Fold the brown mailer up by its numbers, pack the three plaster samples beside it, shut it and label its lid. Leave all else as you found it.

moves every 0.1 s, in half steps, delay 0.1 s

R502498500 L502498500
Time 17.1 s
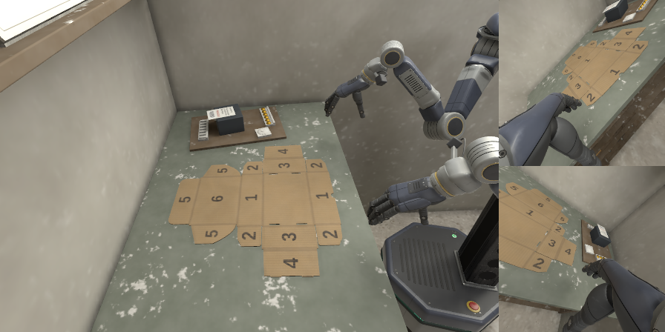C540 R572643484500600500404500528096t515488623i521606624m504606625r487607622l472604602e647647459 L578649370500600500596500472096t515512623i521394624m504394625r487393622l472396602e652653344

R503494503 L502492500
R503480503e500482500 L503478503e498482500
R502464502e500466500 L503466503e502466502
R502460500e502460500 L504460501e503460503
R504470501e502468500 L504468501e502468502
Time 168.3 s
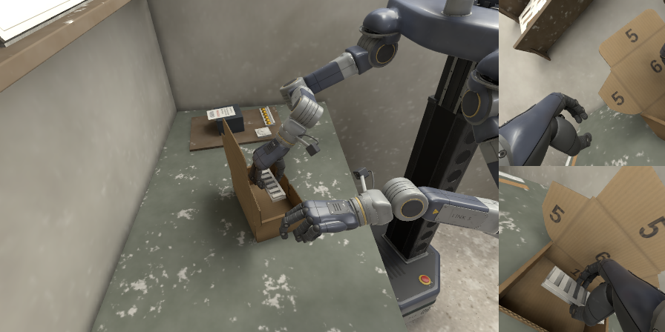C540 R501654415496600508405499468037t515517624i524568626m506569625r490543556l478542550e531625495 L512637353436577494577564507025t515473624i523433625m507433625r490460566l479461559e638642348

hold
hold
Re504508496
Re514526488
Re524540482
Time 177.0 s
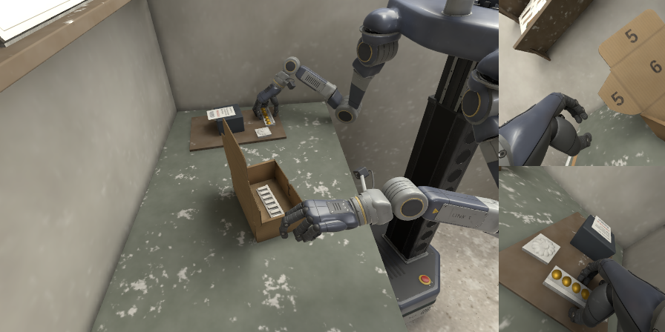C540 R505675545499600500401499484050t515512624i523577625m506577625r490540566l479539559e590666530 L512637353436577494577564507025t515473624i523433625m507433625r490460566l479461559e637642348

Rt500505500i500496500m500495500
Rt500505500i500496500m500495500
Rt500505500i500496500m500495500
Rt500506500i500496500m500495500
Ri500496500m500495500
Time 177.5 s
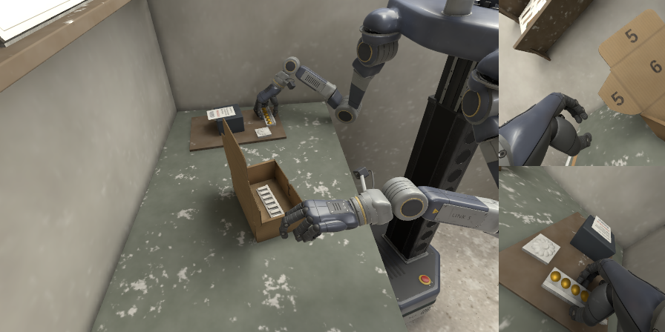C540 R505675545499600500401499484041t515515624i523570625m506570625r490540566l479539559e590666530 L512637353436577494577564507025t515473624i523433625m507433625r490460566l479461559e637642348

Rt500501500i500495500m500501500
Rt501507499i500499500m500498499r500500499
Rt501516498i499496499m500494498r500500497l500500498
Rt502524495i499492497m499490496
Rt502524495i499490497m499490496r500500497l501500497
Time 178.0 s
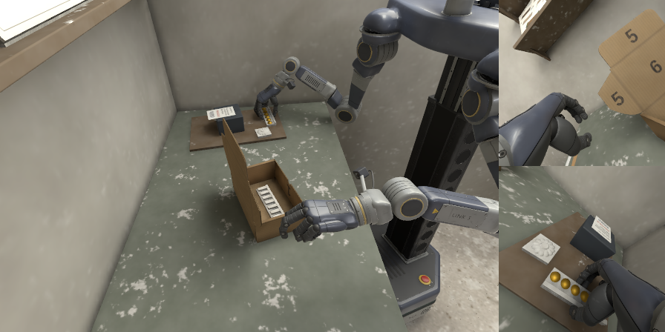C540 R505675545499600500401499484038t515516624i523569625m507569625r490540564l479539558e590666530 L512637353436577494577564507025t515473624i523433625m507433625r490460566l479461559e637642348

R500494500t502524495i499489497m499489496r500500497
R500480500r500500497l501501498
R502452502r500500497l500500498e486486532
R504420502r500500497l500500498e473474552
R504398500e459464562
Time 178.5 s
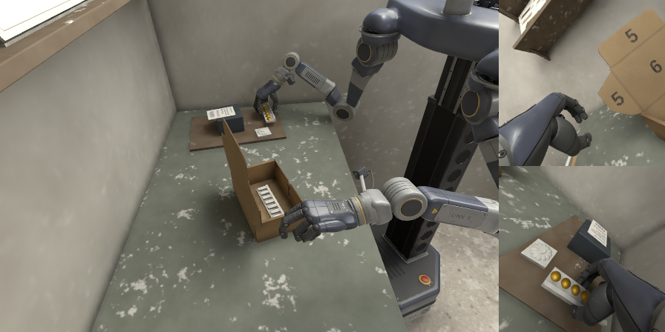C540 R505668545498600500401498484037t515517624i523568625m506568625r490540560l479540554e589665533 L512637353437577494577564507025t515473624i523433625m507433625r490460566l479461559e637642348

R502390496t501524495r500501498l500501498e451456563
R498404478e449456551
R493430446500498500500
R489456418500496500500m500489497r500501498l500501499
R487480400500494500500
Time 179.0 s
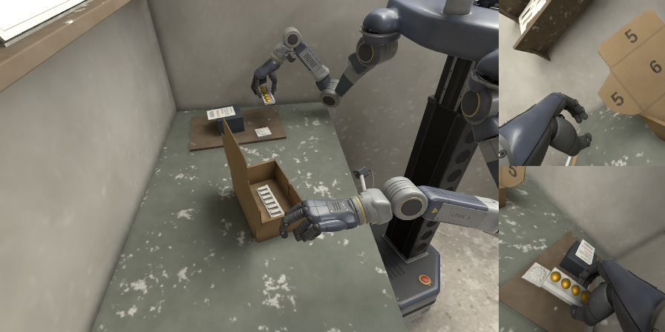C540 R504644537498600500402498483037t514517624i523568625m506568625r490541558l479541552e577655546 L512637353436577494577564507025t515473624i523433625m507433625r490460566l479461559e638642348

R487496394500494500500
R487500394498494500500r499502499
R487498396498494500500e464494478
R487498396500494500500e460490478
R487500396500494500500e456488475
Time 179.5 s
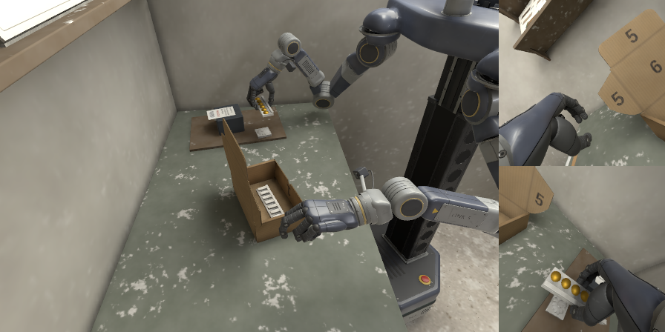C540 R499643509499600500403499477037t514517624i524568625m506568626r490543556l478542551e566653541 L512637353436577494577564507025t515473624i523433625m507433625r490460566l479461559e638642348

R487500394500494500500
R487498394500494502500
R489498394498494502500
R491500396498496500500
R497500396500496500500
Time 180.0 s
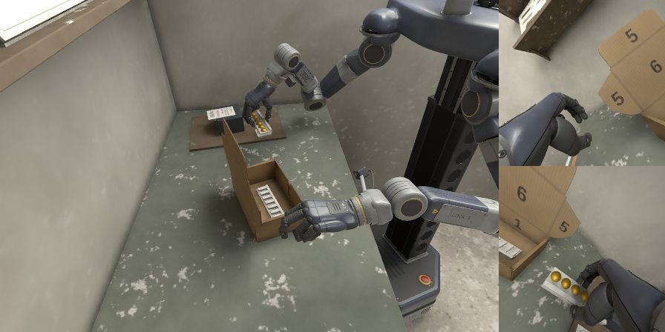C540 R496643479498600500404498472037t514517624i524568625m506568626r490543556l478542551e553650532 L512637353436577494577564507025t515473624i523433625m507433625r490460566l479461559e638642348

R503502396500496502500e459480452
R509504396e463480450
R513504396498498500500
R517504396
R519506396500498500500
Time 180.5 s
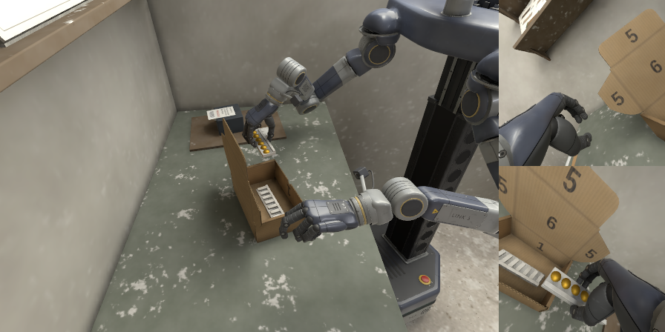C540 R497645450499600500405499470037t514517624i524568625m506568626r490543556l478542551e543644517 L512637353436577494577564507025t515473624i523433625m507433625r490460566l479461559e638642348

R519506398
R519506398e483476432
R519506398498498502500e487474432
R511518412e495484442
R499542438
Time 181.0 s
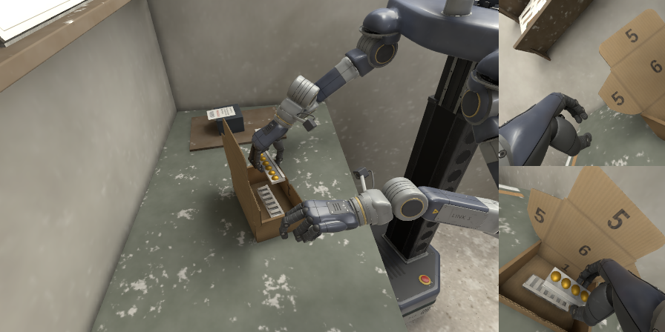C540 R502647422498600500405498468037t514517624i524568625m506568626r490543556l478542551e538638498 L512637353436577494577564507025t515473624i523433625m507433625r490460566l479461559e638642348

R494542466
R496522490
hold
hold
hold
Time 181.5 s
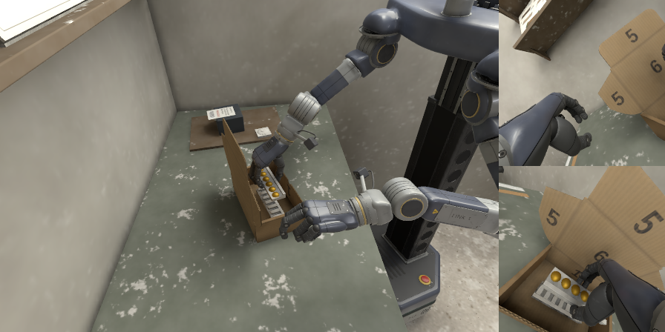C540 R501654415498600500405498468037t514517624i524568625m506568626r490543556l478542551e539639493 L512637353436577494577564507025t515473624i523433625m507433625r490460566l479461559e638642348

hold
hold
R502498504
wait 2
R500498504
hold
R502502502
R502522502
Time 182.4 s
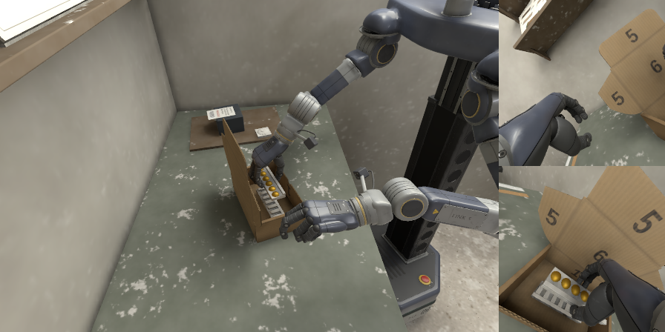C540 R500654415498600500405498468037t514517624i524568625m506568626r490543556l478542551e539639493 L512637353436577494577564507025t515473624i523433625m507433625r490460566l479461559e638642348

R502546502
R502558502
R502558502
R500550502
R502542502e510512510
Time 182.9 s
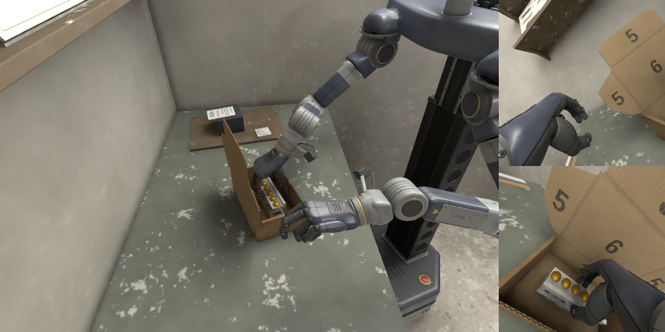C540 R501666415498600500405498468037t514517624i524568625m506568626r490543556l478542551e543645495 L512637353436577494577564507025t515473624i523433625m507433625r490460566l479461559e638642348

R502530502
R500522502t502518497i499492498m500491497
R502510502t501506499i500497499m500497499
Rt500499500i500501500m500501500
R502504502t500498500i500502500m500502500
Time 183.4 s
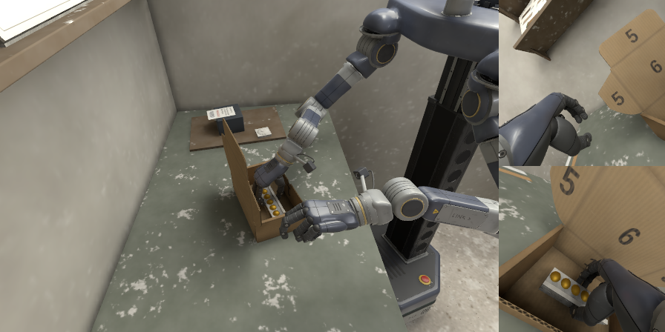C540 R501673415498600499405498468038t515516624i524569625m507569625r490543556l478542551e545647497 L512637353436577494577564507025t515473624i523433625m507433625r490460566l479461559e638642348

Rt500497500i500503500m500503500
Rt500496500i500504500m500504500
Rt500490500i500514500m500515500r500498504l500499502
Rt500494500r500499504l501498505
Rt501498500i500509500r500498507l500499504
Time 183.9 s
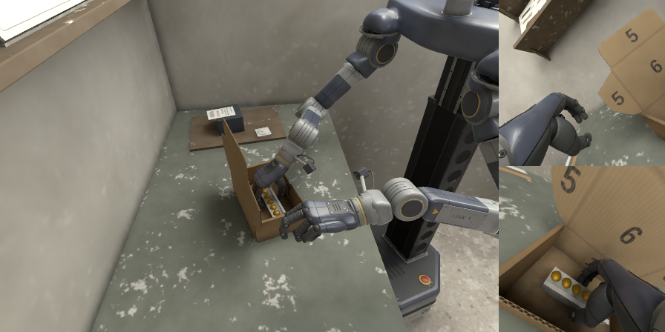C540 R501674415498600500405498468047t514512624i524573625m507573626r490543556l478542551e545647497 L512637353436577495577564508025t515473624i523433625m507433625r490460566l479461559e638642348

hold
R502496502r500501503l500500502
R502482502t500501500r500500502
R500462502r500500502
R500434502l500500502
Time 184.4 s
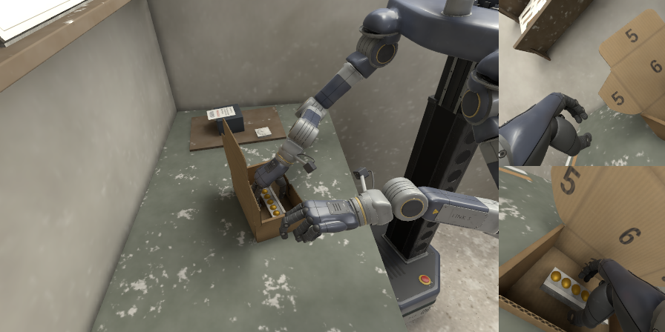C540 R501672415498600500405498468063t515508624i524585625m507586626r490541564l478540557e545647497 L512637353436577494577564507025t515473624i523433625m507433625r490460566l479461559e638642348

R502408504r500500501
R502396508l501500501e466452482
R500404518t500496500i500504500m500503500e468452490
R495434550t500491500i500509500m500509500l501499501
R491466584
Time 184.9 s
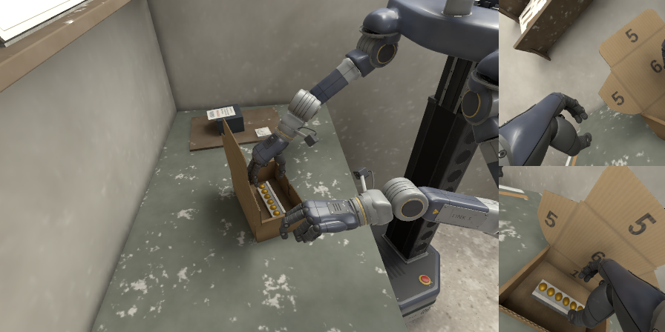C540 R501650416498600500405498468064t515508624i524586625m507586626r490541566l479540559e538637493 L512637353436577495577564507025t515473624i523433625m507433625r490460566l479461559e638642348

R489488604502502500500i500505500
R489492606
R489494604502502500500e513518568
R489494604e515514568
R491494602502502500500e521516564
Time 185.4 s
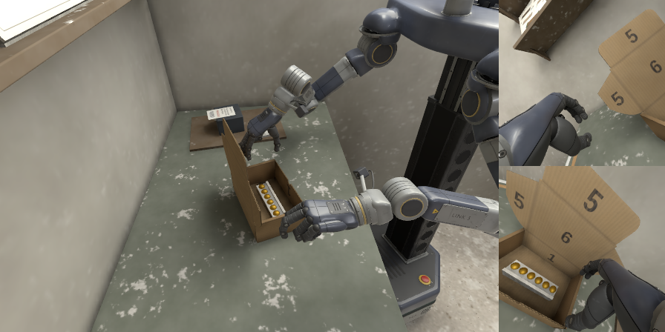C540 R497645442497600500405498470080t515499624i524594625m507595626r490540566l479539560e540642510 L512637353436577494577564507025t515473624i523433625m507433625r490460566l479461559e638642348

R491494604e527516558
R493496604504502500500e531516556
R497498604504504500500e533514554
R503500602504504500500
R507502602504504500500
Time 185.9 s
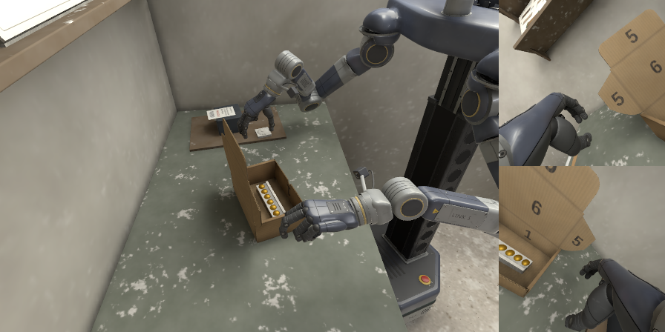C540 R495644470497600503404498472080t515499624i524594625m507595626r490540566l479539560e548647526 L512637353436577494577564507025t515473624i523433625m507433625r490460566l479461559e638642348

R509502604504504500500
R511504604504504500500
R513506602504504500500e548516537
R513510600504506500500e550516533
R513526590504504502500e558524519
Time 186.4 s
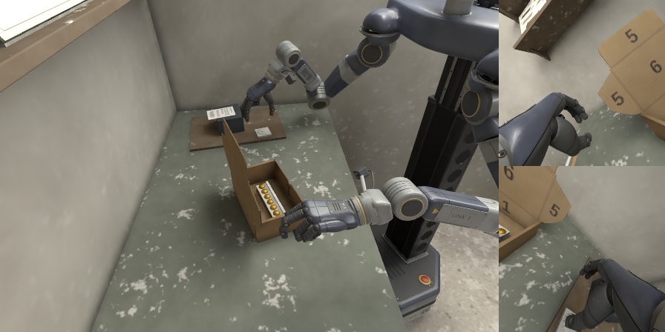C540 R497645498497600506403498475080t515499624i524594625m507595626r490540566l479539560e561652538 L512637353436577494577564507025t515473624i523433625m507433625r490460566l479461559e638642348

R511548576504504502500e568534503
R509574546
R504586518
R502558502
hold
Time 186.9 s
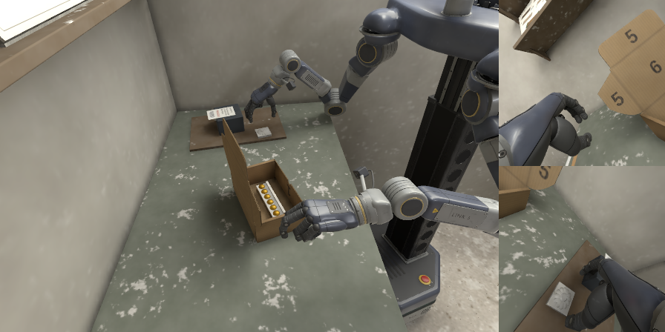C540 R499660515496600508403498478080t515499624i524594625m507595626r490540566l479539560e579662536 L512637353436577494577564507025t515473624i523433625m507433625r490460566l479461559e638642348

hold
R502498502
R502502502
R502520502
R502538500
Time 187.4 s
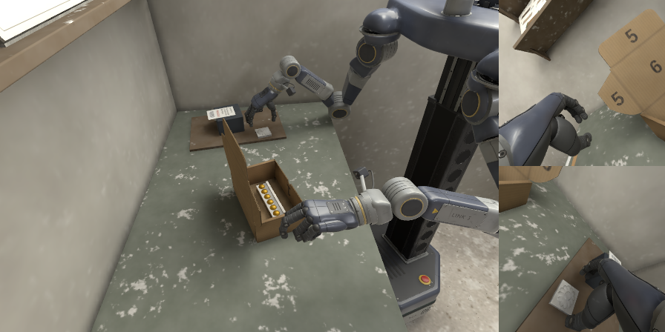C540 R499663515496600508403498478080t515499624i524594625m507595626r490540566l479539560e581663534 L512637353436577494577564507025t515473624i523433625m507433625r490460566l479461559e638642348

R502544500500498500500
R502542502
R502532502
R502524502
hold
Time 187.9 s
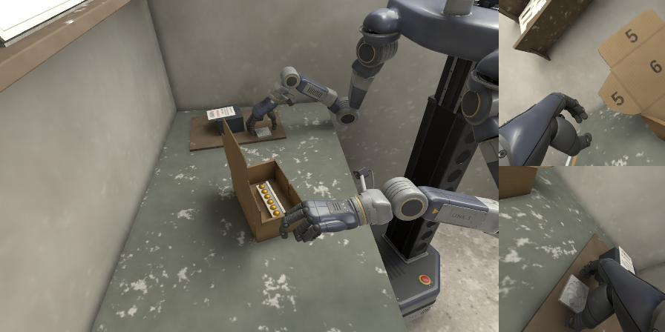C540 R499674515496600508403498477080t515499624i524594625m507595626r490540566l479539560e588667528 L512637353436577494577564507025t515473624i523433625m507433625r490460566l479461559e638642348

hold
R502500500
Rt500505500i500495500m500496500
Rt500506500
Ri500495500m500495500
Rt500506500i500495500m500495500
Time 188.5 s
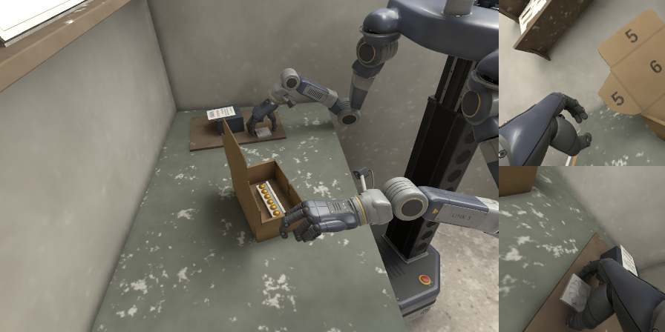C540 R499675515496600508403498477075t515501624i524590625m507592626r490540566l479539560e589667527 L512637353436577494577564507025t515473624i523433625m507433625r490460566l479461559e638642348

Rt500506500i500495500m500495500
Rt500506500i500495500m500495500
Rt500506500i500495500m500495499
Rt500506500i500495500m500495499
Rt500506500i500495500m500495500
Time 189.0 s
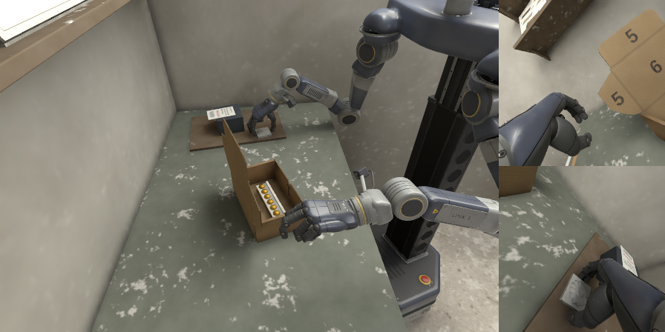C540 R499675515496600508403498477061t514507624i524583625m506583625r490540566l479539560e589667527 L512637353436577494577564507025t515473624i523433625m507433625r490460566l479461559e637642348

Rt501506500i500495500m500495500
Ri500495500m500499500
Rt501501500i500495500m500501500
Rt501506500i500498500m500498500
Rt501514499i499494499m500493499r500500498l500500498
Rt502523498i499490499m500489498r500500497
Rt502524497i499489499l501500497
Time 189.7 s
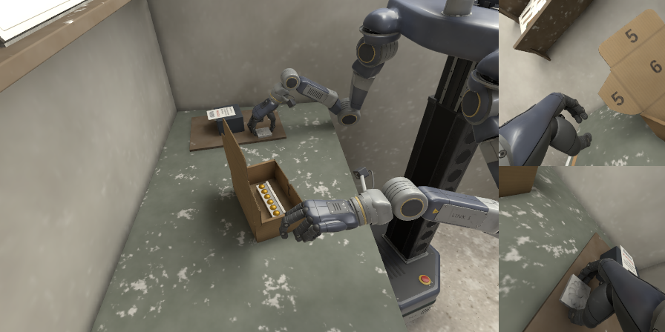C540 R499675515496600508403498477054t515511624i524580625m507579625r490540565l479539559e589667527 L512637353436577494577564507025t515473624i523433625m507433625r490460566l479461559e637642348

R500498500t502524497i499489499m499489498r500500497
R500488500r500500497l501501497
R500472502i499488498
R502440502r500500497l500500498
R502414502l500500498e443466557
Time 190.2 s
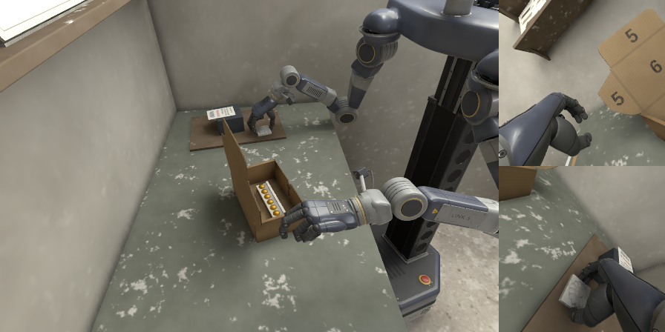C540 R499671515497600508403499477053t515512624i524579625m506579625r490540560l479540555e587667528 L512637353437577494577564507025t515473624i523433625m507433625r490460566l479461559e637642348

R502400500e431454561
R502400496t501524496m500489497r500501498l500501498e425448551
R498414470e422450533
R495434444500498500500
R493460420500496500500r500501499l500501499
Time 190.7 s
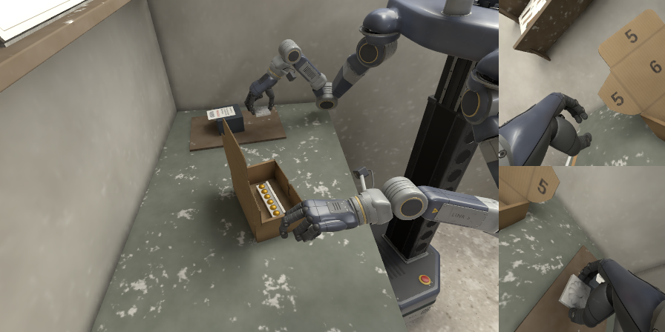C540 R499646510496600508403498477053t514511624i524579625m506579625r490541557l479541552e569655541 L512637353436577494577564507025t515473624i523433625m507433625r490460566l479461559e638642348

R491484406500494500500
R489498400500494500500
R489500400500494500500r499501499
R493500400e454480461
R497500400498496500500e456478459
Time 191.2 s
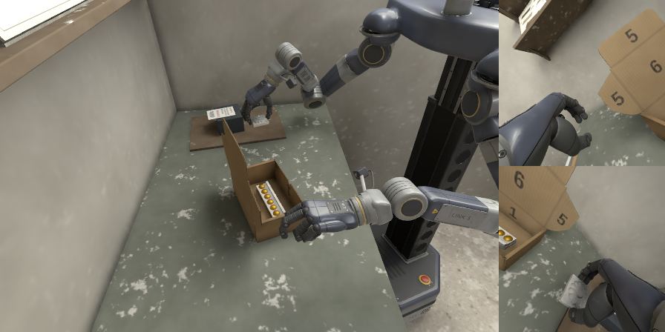C540 R496643487496600509404499472053t514511624i524579625m506579625r490542556l478541551e553649534 L512637353436577494577564507025t515473624i523433625m507433625r490460566l479461559e638642348

R499502402498496500500
R503502400
R509502400500498502500
R515504402
R515506402
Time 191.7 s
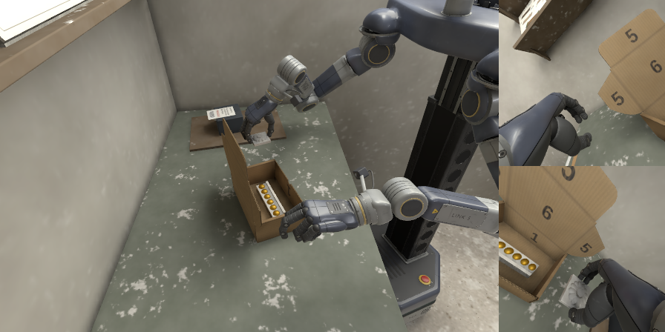C540 R496644457496600509405499470053t514511624i524579625m506579625r490542556l478542551e542643520 L512637353436577494577564507025t515473624i523433625m507433625r490460566l479461559e638642348

R517506402498498500500e477478436
R517506404e479476436
R517504404e485476430
R517504402e489476428
R515510406
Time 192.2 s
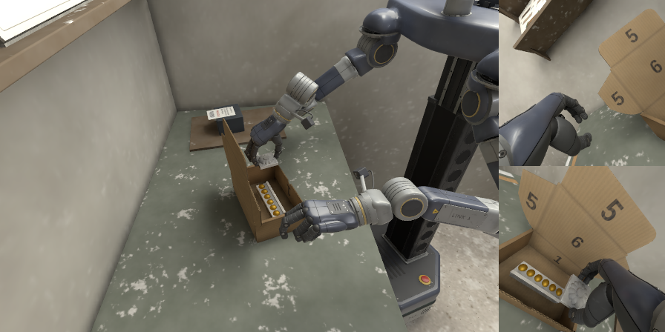C540 R500646429496600508405499469053t514511624i524579625m506579625r490542556l478542551e537638501 L512637353436577494577564507025t515473624i523433625m507433625r490460566l479461559e638642348

R505530430
R496546458
R496534484
R498510498
hold
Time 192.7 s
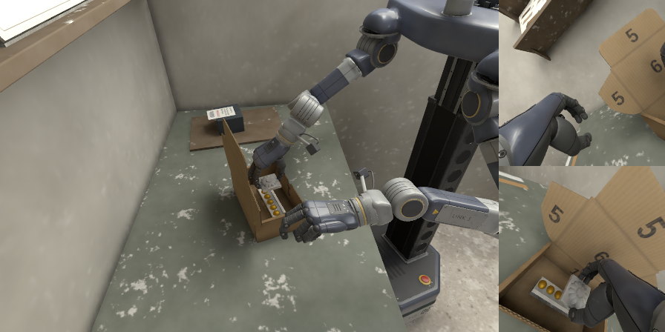C540 R501654415496600508405499469053t514511624i524579625m506579625r490542556l478542551e538636490 L512637353436577494577564507025t515473624i523433625m507433625r490460566l479461559e638642348

hold
R502528504
R502556504
R500562504
R500552502
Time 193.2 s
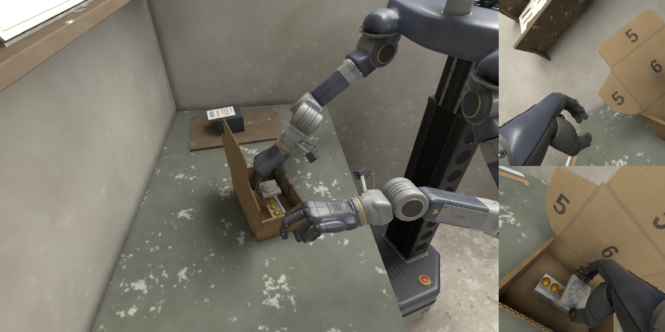C540 R501662415496600508405499469053t514511624i524579625m506579625r490542556l478542551e540640491 L512637353436577494577564507025t515473624i523433625m507433625r490460566l479461559e638642348

R502538502
R502526504t501518498i499492499m500492498
R502512504t500506500i500497500m500497500
Rt500499500i500501500m500501500
Rt500498500i500502500m500502500
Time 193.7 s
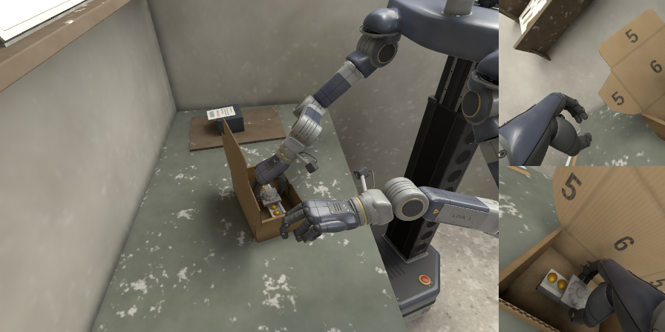C540 R501669415496600507405498469054t514511624i524580625m506579625r490542556l478542551e543644493 L512637353436577494577564507025t515473624i523433625m507433625r490460566l479461559e638642348

R500504502t500497500i500503500m500503500
R500502502500498500500t500496500i500504500m500504500e494494502
R502498502t500490500i500512500m500512500r500500503l500499501
Rt501492500r500499504l501498505
Rt501496500r500498507l500499504
